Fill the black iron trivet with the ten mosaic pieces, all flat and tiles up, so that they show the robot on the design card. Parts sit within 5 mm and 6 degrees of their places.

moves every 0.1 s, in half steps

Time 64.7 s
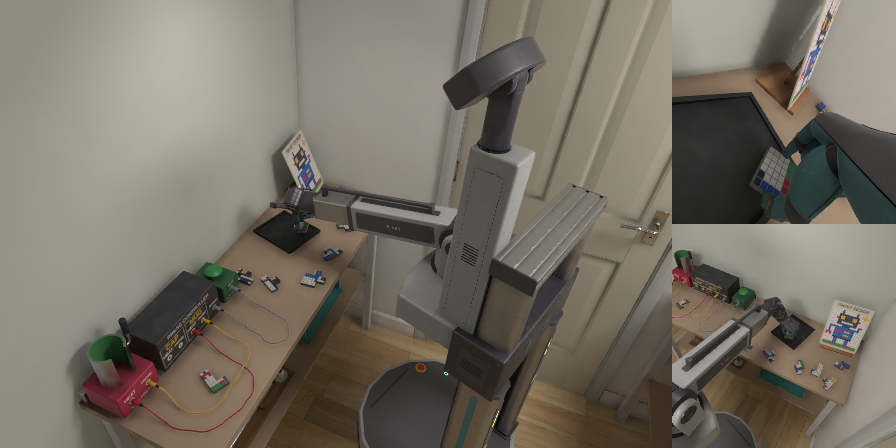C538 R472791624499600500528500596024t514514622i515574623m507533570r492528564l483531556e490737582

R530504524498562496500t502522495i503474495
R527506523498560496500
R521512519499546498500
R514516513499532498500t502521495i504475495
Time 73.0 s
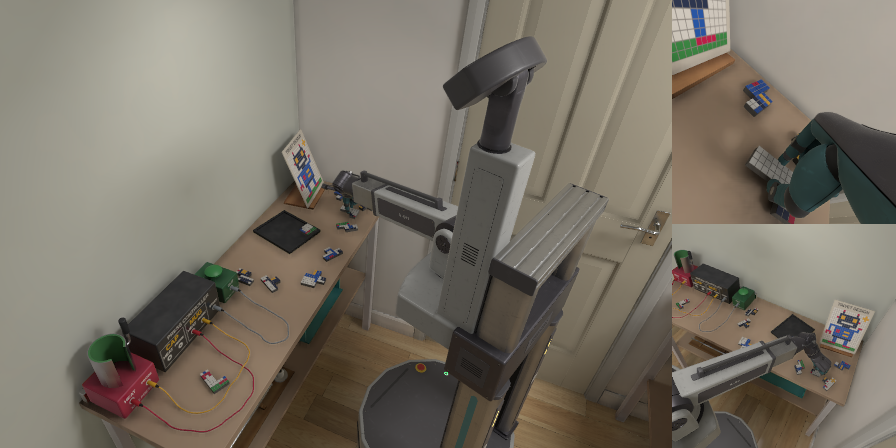C538 R521800662501600500542500591005t515528622i516563622m506534583r492530575l483532566e526744615

R489462496500490500500m501498496r500499496
R478458490500480500500t503522492i504480494m501499496r500499496l501499496
R462466484500464500500m501499496r500499496l500499496
R450480480498452501500m500499496r500499496
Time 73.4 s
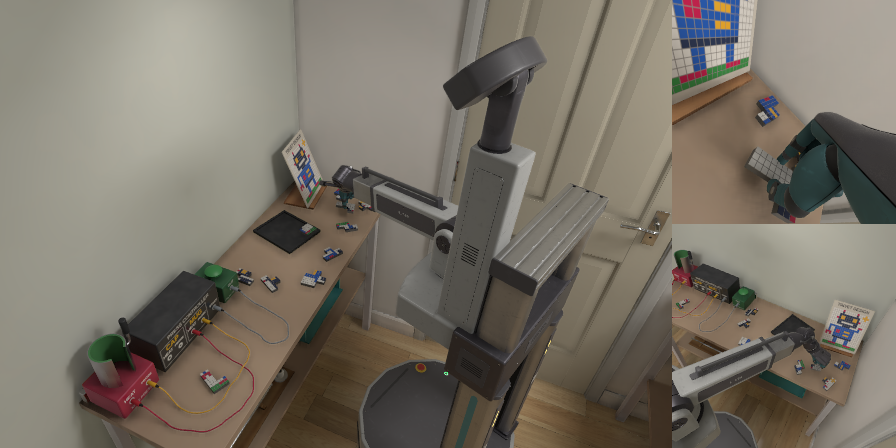C538 R515792659501600500523500597004t515529622i518563623m507532577r492529570l483531560e526738612

R442492477498446501500m500499496r500499496l500500497
R439498474500440500500i501479493m500499496r500499496
R436500473501438502500
R436500473499438503500m500500497r500500497l500500499
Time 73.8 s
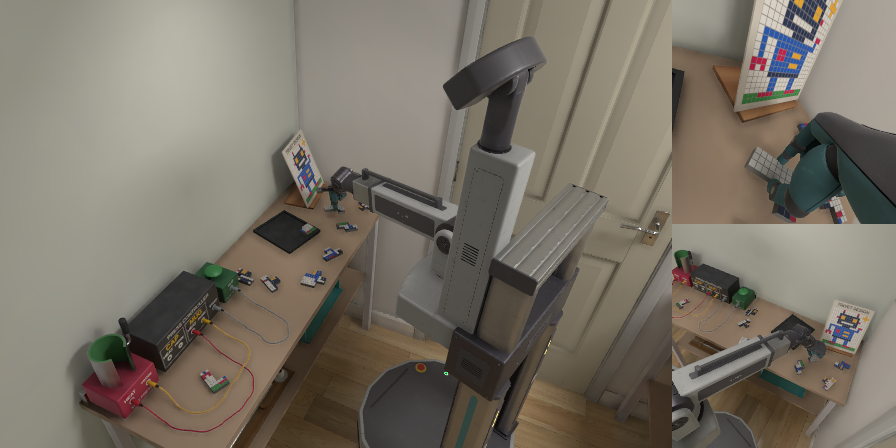C538 R504791654501600500485500599003t515529622i517563622m507531573r492528566l483531558e526737608

R436500473499438503500
R436500473501438502500
R436500473501438502500t504521492m500501498r500501498
R434502474498438501500
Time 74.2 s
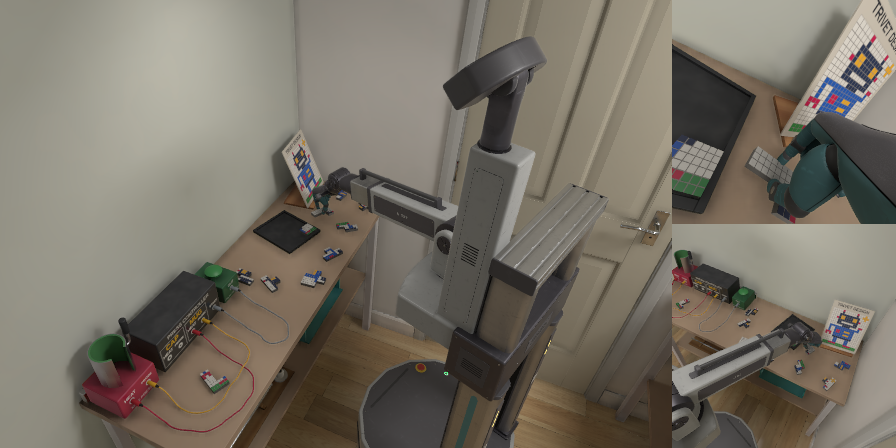C538 R489791647501600501439500579004t515529622i517563622m507532571r492528565l483531557e524737608

R434500474498438501500
R436500473499438503500
R436500473499438503500
R436502473498438501500
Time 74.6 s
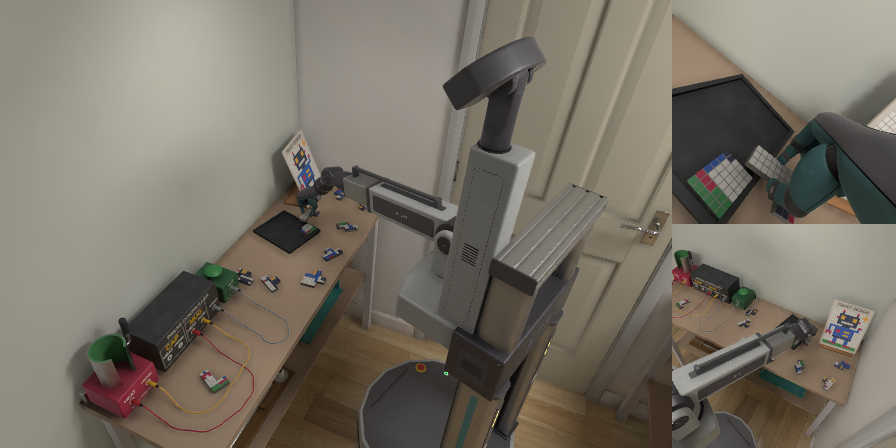C538 R475791642501600501410500544004t516529622i517563622m507532570r492529564l483531557e518737612

R436502473498438501500
R436502473496436502500
R436500473496438502500
R436500473498438501500
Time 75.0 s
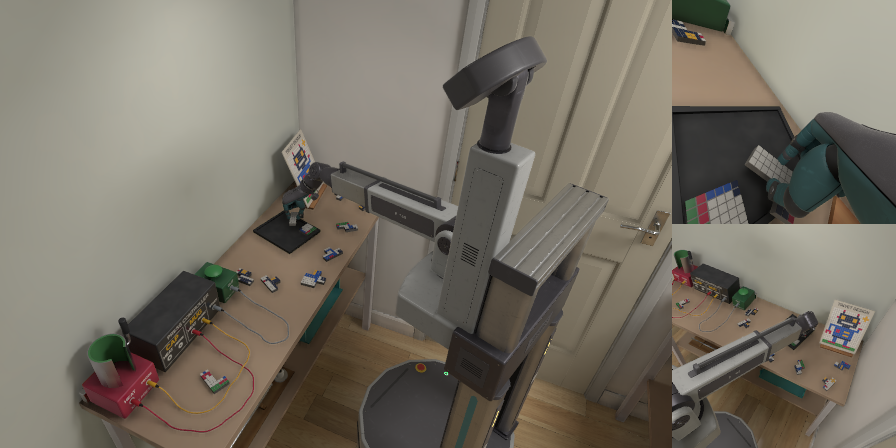C538 R462791636500600501400500500004t516529622i517563622m507532570r492529564l483531557e507737619

R436500473498438501500
R434500474498438501500
R434500474498438501500
R437502475498438501500
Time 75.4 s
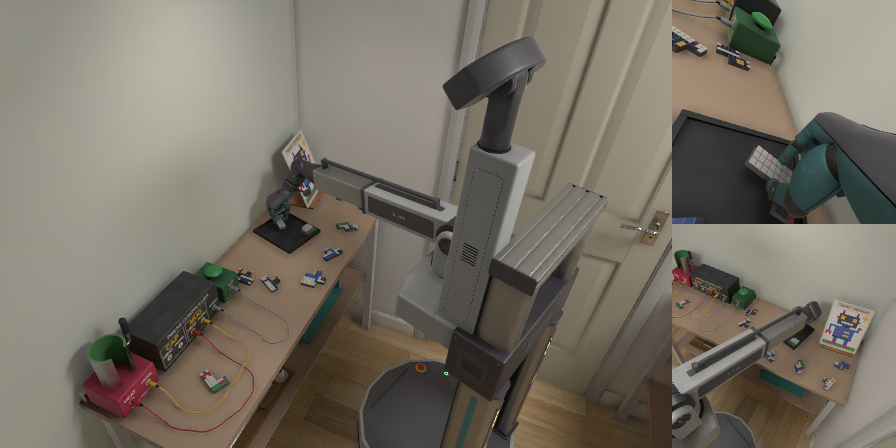C538 R448791630500600501410500456004t516529622i517563622m507532570r492529564l483531557e491737626

R439504474498440501500
R444506476497446499500
R454512480497458499500
R471516489498472501500
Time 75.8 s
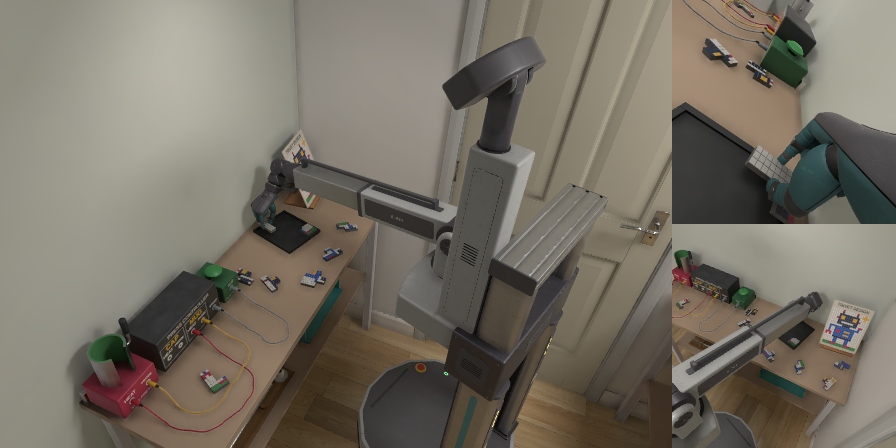C538 R437793625500600500432500427004t516529622i517563622m507532570r492529564l483531557e472739631

R487510495500484500500
hold
hold
R501500502498502501500
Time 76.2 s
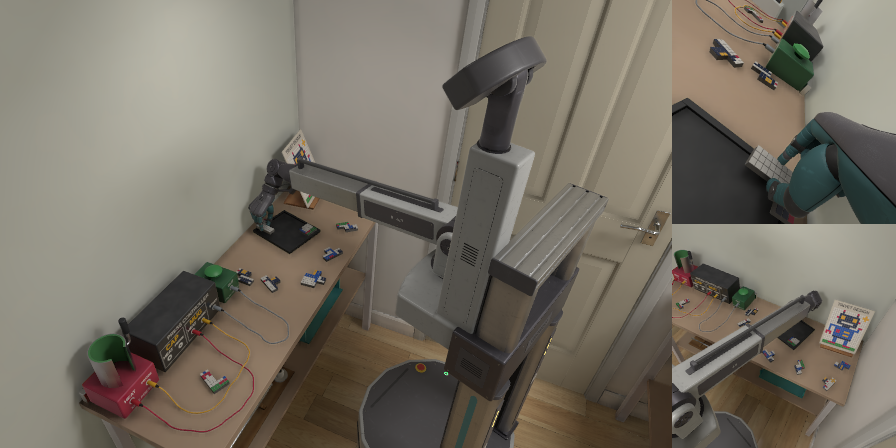C538 R436794625500600500435500424004t516529622i517563622m507532570r492529564l483531557e469740631

hold
hold
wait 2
R503498501t504521493r499500498
hold
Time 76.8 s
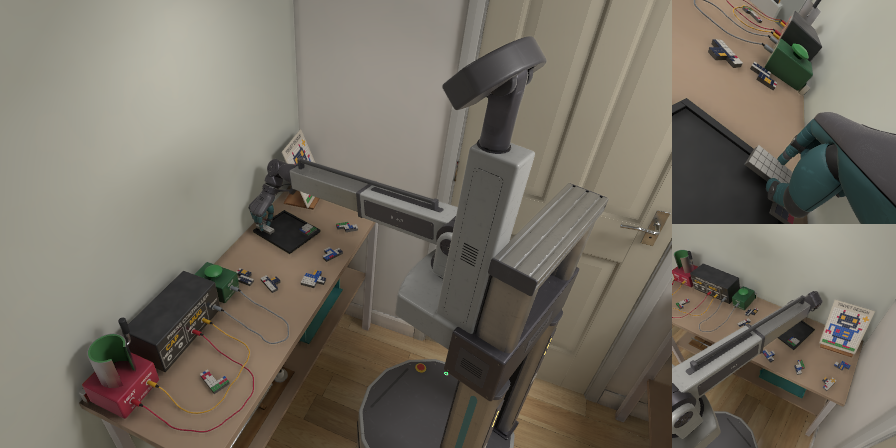C538 R436794625500600499435499424004t516528622i517563622m507532570r492529564l483531557e469740631

hold
hold
R501504502504498505500
R503510503508498509500
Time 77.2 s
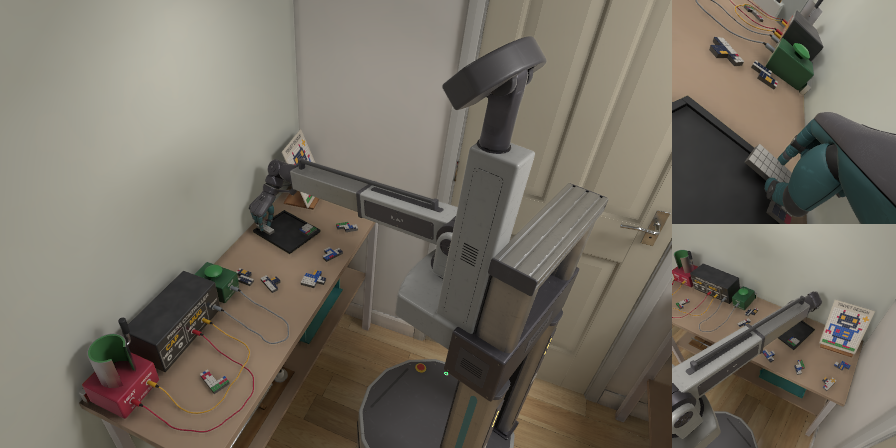C538 R436795625497600502435500424004t518528622i517563622m507532570r492529564l483531556e470741631

R503514503506498508500
R501514502
R500514500
R500512500
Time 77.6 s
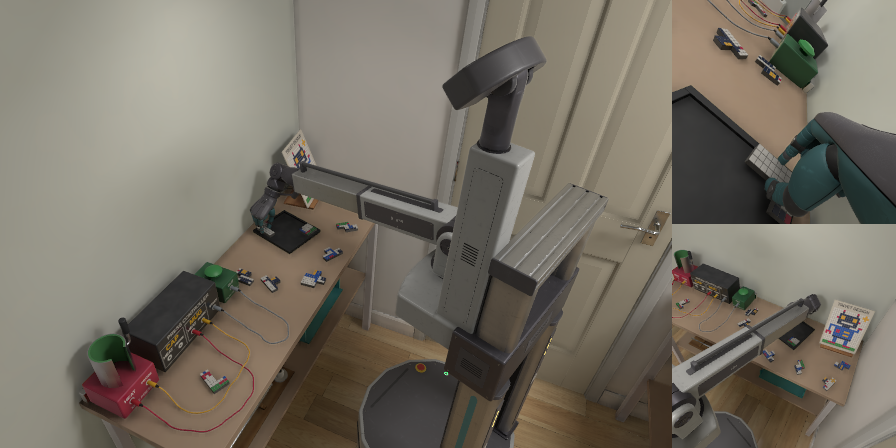C538 R436797625495600503436499423004t518528622i517563622m507532570r492529564l483531556e471743630

R498508501
R496504502t501522492
hold
hold
